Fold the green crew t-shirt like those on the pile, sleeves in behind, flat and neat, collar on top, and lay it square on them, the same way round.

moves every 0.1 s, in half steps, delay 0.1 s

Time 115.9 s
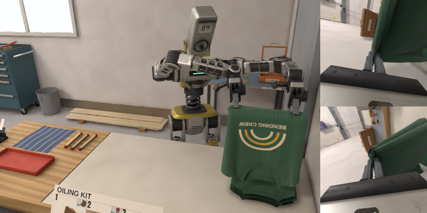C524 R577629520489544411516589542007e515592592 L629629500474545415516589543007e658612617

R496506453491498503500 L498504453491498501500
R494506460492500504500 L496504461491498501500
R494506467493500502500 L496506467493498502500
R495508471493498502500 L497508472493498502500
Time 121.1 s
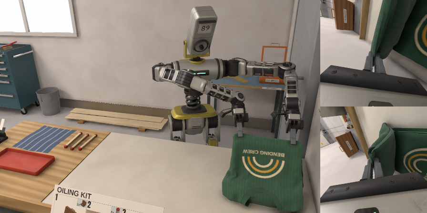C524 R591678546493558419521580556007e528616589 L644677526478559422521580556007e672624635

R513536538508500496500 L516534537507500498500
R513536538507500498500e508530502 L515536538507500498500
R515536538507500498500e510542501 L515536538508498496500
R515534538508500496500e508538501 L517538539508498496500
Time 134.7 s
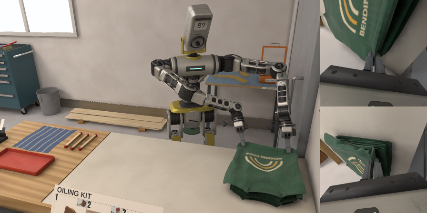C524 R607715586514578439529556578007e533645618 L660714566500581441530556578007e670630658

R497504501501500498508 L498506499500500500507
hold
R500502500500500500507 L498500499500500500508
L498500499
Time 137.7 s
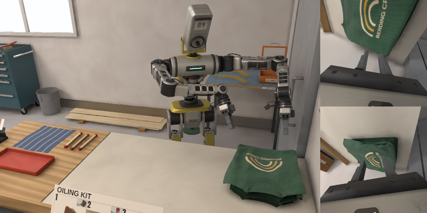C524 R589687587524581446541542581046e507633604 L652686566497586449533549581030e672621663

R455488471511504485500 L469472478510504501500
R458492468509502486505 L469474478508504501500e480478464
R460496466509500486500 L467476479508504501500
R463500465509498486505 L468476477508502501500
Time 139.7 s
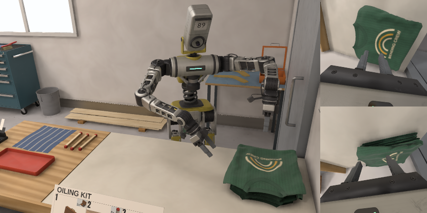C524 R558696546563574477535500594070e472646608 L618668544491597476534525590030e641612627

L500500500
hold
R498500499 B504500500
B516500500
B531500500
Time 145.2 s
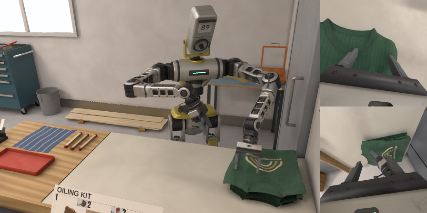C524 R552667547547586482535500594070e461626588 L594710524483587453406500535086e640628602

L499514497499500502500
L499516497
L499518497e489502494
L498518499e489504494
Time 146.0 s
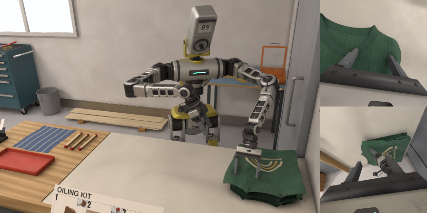C524 R552667547547586482535500594070e461626588 L594716523482586453406500535086e638631601

hold
L500500500
L500504500
L500506500
L500506500
L500506500500500500497
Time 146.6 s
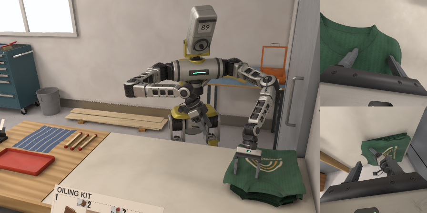C524 R552667547547586482535500594070e461626588 L594717523482586453406500535086e638631601

L500506500
L500506500
L500506500
L500506500
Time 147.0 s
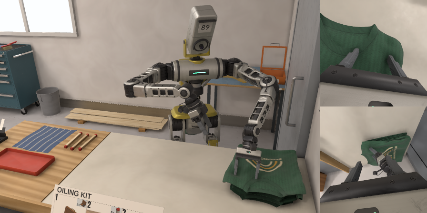C524 R552667547547586482535500594070e461626588 L594718523482586453406500535083e637632601

hold
L500506500
hold
L502506501
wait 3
L502506501501500498497
L503506499
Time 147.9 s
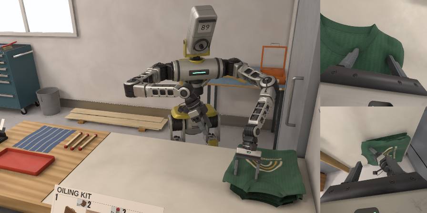C524 R552667547547586482535500594070e461626588 L594718523481586453406499535083e638633601

L505506497501500498496
L507506498
L509506499501500498495
L509508499
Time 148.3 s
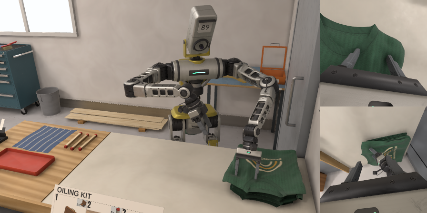C524 R552667547547586482535500594070e461626588 L594718523481586453407499535078e637633601

L509508499501500498496
L509506497
L509506497501498498495
L511506497
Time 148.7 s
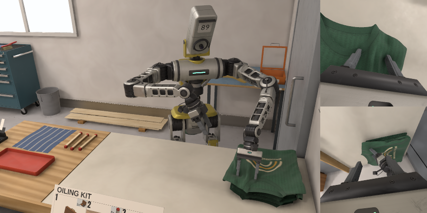C524 R552667547547586482535500594070e461626588 L595718523481586453407499536070e638633601

L509508499501500498496
L509508497
L509506499501500498495
L511506497
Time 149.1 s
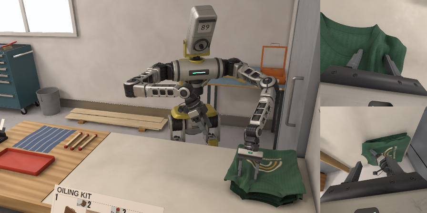C524 R552667547547586482535500594070e461626588 L596718522481586453407499535062e638633601

L509508499501500498496
L511508499
L509506499501500498497
hold
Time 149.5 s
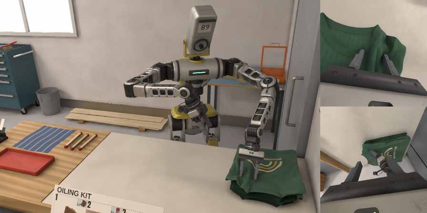C524 R552667547547586482535500594070e461626588 L597718522481586453407499536054e638634601

hold
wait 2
L503496499
L506488500
L506478500501500498503
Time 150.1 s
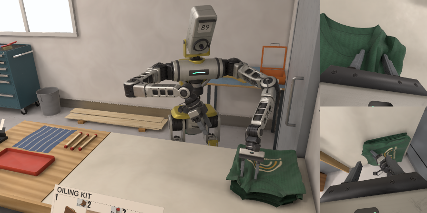C524 R552667547547586482535500594070e461626588 L597718522481586453407499536051e639633601

L502470501501500498500
L498464499501498498500
L498466499
L500472500501500498500
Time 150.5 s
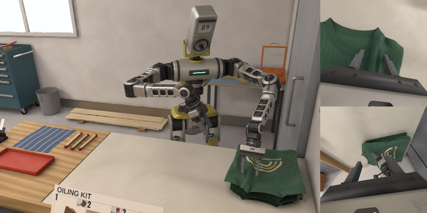C524 R552667547547586482535500594070e461626588 L597712522483587453406500535054e640629602

L500478500
L505484497
L512488495500500500505
L521488494
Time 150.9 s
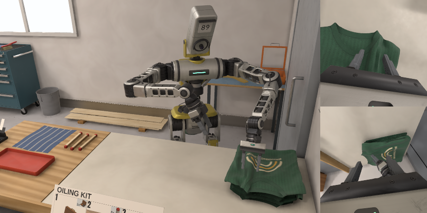C524 R552667547547586482535500594070e461626588 L598707522483587454406501535054e641627602

L530486491500500500506
L537484489
L540486488500500500506
L542490486
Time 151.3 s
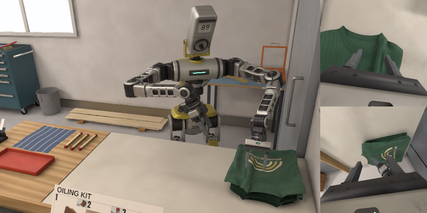C524 R552667547547586482535500594070e461626588 L604704520483587454406501535065e644626604

L540494486500500500506
L542496486
L542500488500500500506
L540506486
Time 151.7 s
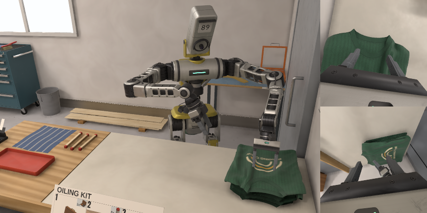C524 R552667547547586482535500594070e461626588 L613702517483587454406501535077e646628605

L538508485
L538514485
L540516486
L536520486
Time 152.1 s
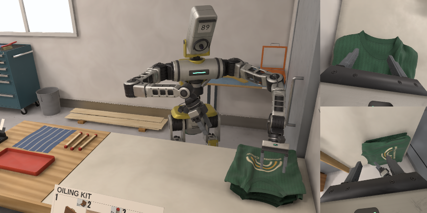C524 R552667547547586482535500594070e461626588 L621704514483587454406501535083e647631606

L530518486498500499503
L520516490
L514512494
hold
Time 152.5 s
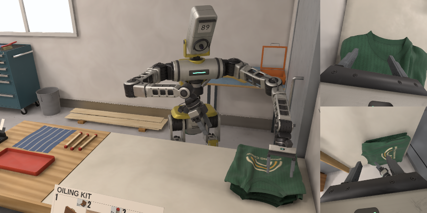C524 R552667547547586482535500594070e461626588 L628708512483587453406501535086e645636605

hold
L500500500
hold
hold
hold
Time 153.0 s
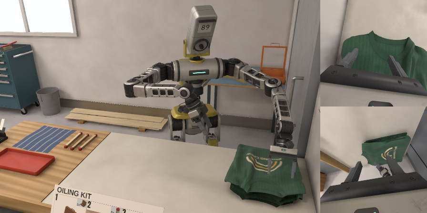C524 R552667547547586482535500594070e461626588 L629708511483587453406501535086e644637605

R503502499499498502500
R505504497496494505497 L499498502502500501497
R509508497494490506500 L501496503
R514512496491486508500 L501494503
R517516493488482511500 L501494504
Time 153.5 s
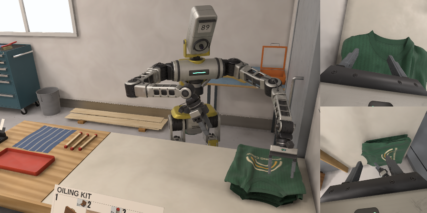C524 R553668547545587482531503595067e463626587 L629708512483587454406501535083e644636605

R520518492486478512497 L501492504503500499496
R522520490483476513500 L500490506
R523524488481474515497 L498488506503500499496
R525524487480472517500 L500488506503500499500
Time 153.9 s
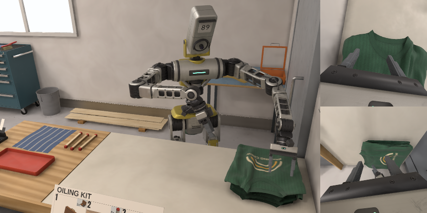C524 R557672545541589480515515598064e469626585 L629706513484588455406501535079e646635605

R525524487482472515500 L498488508503500499497
R525522487482474515500 L499488508503500499500
R525524487482474515496 L499488508503500499497
R526524485482472515500 L500488506504500501500
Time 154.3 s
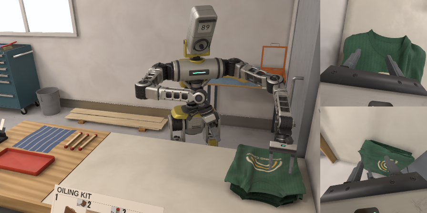C524 R563677542535590475493529595061e476626582 L628704514485589456406501535072e647632606

R526524483481472515497 L500486506504500501496
R526524483480474517500 L499486508503500499500
R526524485482474517500 L499488508503500499497
R526524485482474515500 L500488506503500499500
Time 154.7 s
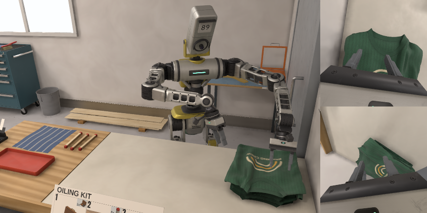C524 R568682539530590469470540587054e485627581 L628701516485590458406501535065e648630607

R526524483482472515495 L500486506503500499497
R526524483482472515500 L499488508503500499500
R529524482482474515500 L499488508503500499496
R527524481481474515500 L499488508503500499500
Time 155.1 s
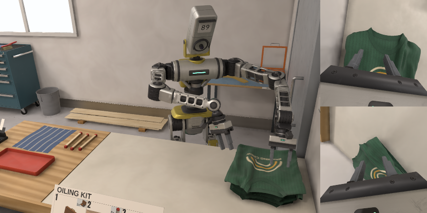C524 R574687536526589463448545573049e493628580 L628698517486590460406501535059e649628608

R528524479483474513496 L500486506503500499497
R528526479483474513500 L499488508504500501500
R528526478482474515500 L499488508504500501500
R529524476482474515500 L499488508503500499500
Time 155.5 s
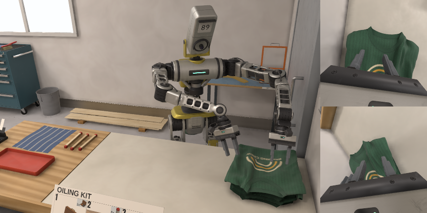C524 R580693531524587456431547555045e501630580 L628695519486591462406500535052e650626608

R527524475482474515500 L500488506503500499500
R527526475481474515500 L500488506
R528526473481476513500 L500488506503500499500e500484500
R527524475483476513500 L500490506
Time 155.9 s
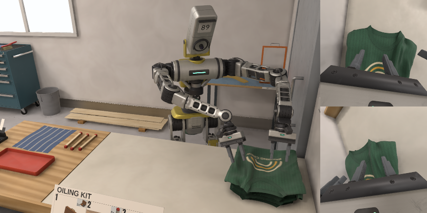C524 R586699526524583450417544533045e510633582 L628693520486592463406500535052e651624609

R524522478486478512500 L498490506
R521518480488482511500 L501494504502500501500
R518516485491486510500 L499494502
R512510489492490506500 L497496501
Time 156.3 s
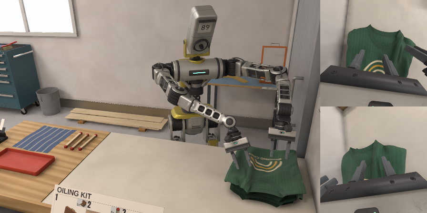C524 R592703521525580445409539515045e518637585 L628691522487592464406500535052e652622609

R507506492495492503500 L499496502
R504504495497496501500
hold
hold
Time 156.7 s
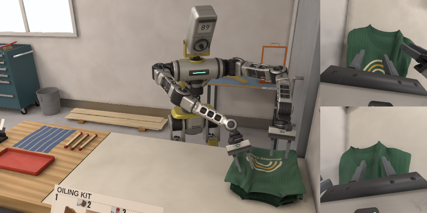C524 R593705519526578443407536508045e521639586 L628690522487593465406500535052e652621610

hold
R501506498500500500497
R502514494
R504524495
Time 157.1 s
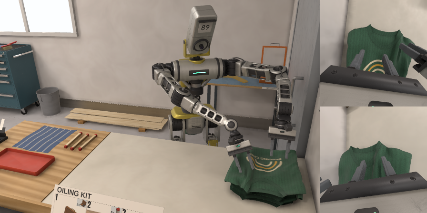C524 R594706519525578443407536508042e522639586 L628690522487593465406500535052e652621610

R502528492
R502530492
R502530492
R504524493
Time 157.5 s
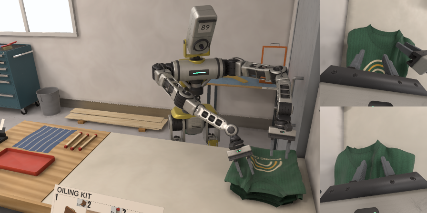C524 R594712517525578443407536508042e526644589 L628690522487593465406500535052e652621610

R504518495500500500489
R501512496
R501506498500500500491
hold
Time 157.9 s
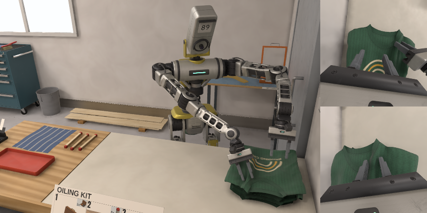C524 R595715516525578443407536508022e531648593 L628690522487593465406500535052e652621610

R501502503500500500491
R500504500
hold
hold
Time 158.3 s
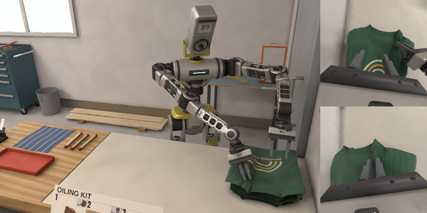C524 R595716516525578443407536508013e531648594 L628690522487593465406500535052e652621610

hold
R500500500500500500494
R500500500500500500494
hold
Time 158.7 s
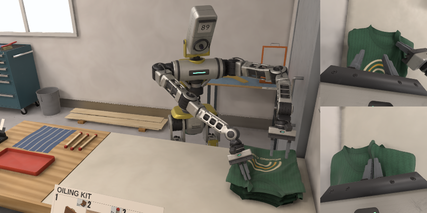C524 R595716516526578443407536508005e531648594 L628690522487593465406500535052e652621610

hold
hold
R500502500
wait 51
R500498500
R499492502
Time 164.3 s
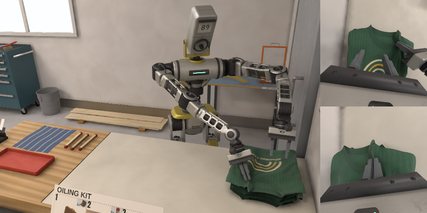C524 R595716516526578443407536508005e531649594 L628690522487593465406500535052e652621610

R499484504
R499472508
R498458512
R497452516
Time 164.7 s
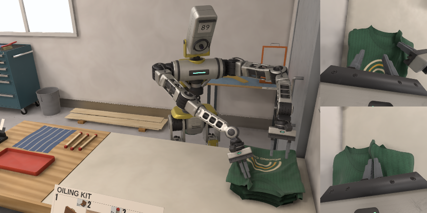C524 R595713517526578443407536508005e528645591 L628690522487593465406500535052e652621610

R496452520500500500495
R495454523504504499500
R491454527508510496500
R493456529510514495500
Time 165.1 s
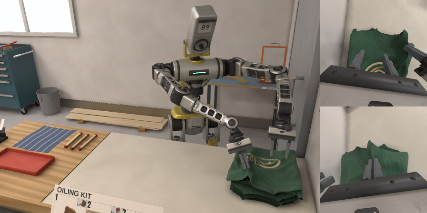C524 R594703521525579443407536509003e520637585 L628690522487593465406500535052e652621610

R490458532509514497500
R486460536509514497500
R486462537508514494500
R486466537508512494500
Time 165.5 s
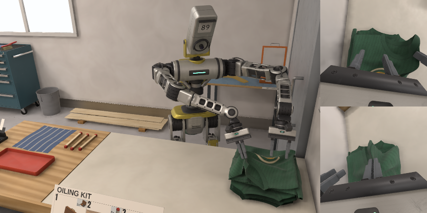C524 R592693528522581446410538521003e514629583 L628690522487593465406500535052e652621610

R486470536508510496500
R491478529507508498500
R494486519504506499500
R497496510
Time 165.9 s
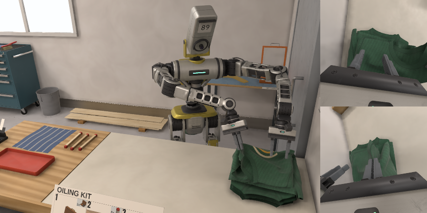C524 R589687536521583449413540530003e509624582 L628690522487593465406500535052e652621610

hold
R498500499
hold
R500500500
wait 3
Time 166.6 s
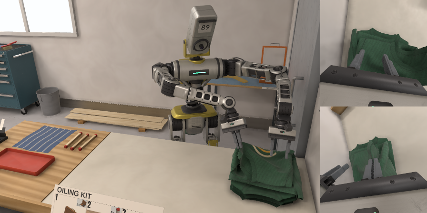C524 R588686537520584449414540531003e509624581 L628690522487593465406500535052e652621610

R500494506503502499500
R498486514504504499500
R495474523505508497500
R494466532507510498500
R495458542509510497500
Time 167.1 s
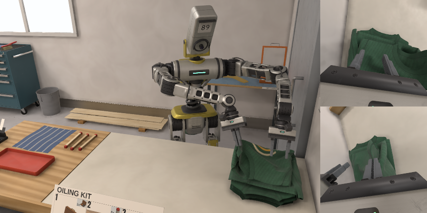C524 R588683540519585451415540535003e508622581 L628690522487593465406500535052e652621610

R494454551509512497500
R492452556512514495500
R492456558512516495500
R491460560512516495500
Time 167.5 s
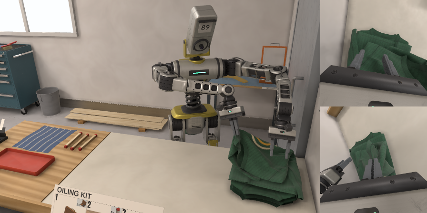C524 R586674550518588455420539545003e505616581 L628690522487593465406500535052e652621610

R491464562512516495500
R490468564514516496500
R491470567514518494500
R491474568515520492500e494476504
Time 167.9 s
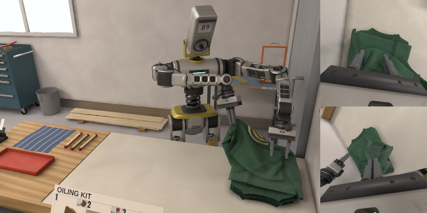C524 R584666563516591461427538557003e504611582 L628690522487593465406500535052e652621610

R491476568515520492500e494478504
R492476571515520492500e497486503
R491478573514520494500
R491480573514518494500
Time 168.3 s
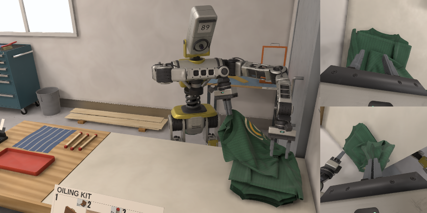C524 R582660578516594468439535571003e502607583 L628690522487593465406500535052e652622610

R491484573514518494500
R492488563514516494500
R494492553512514495500
R495496536508510496500
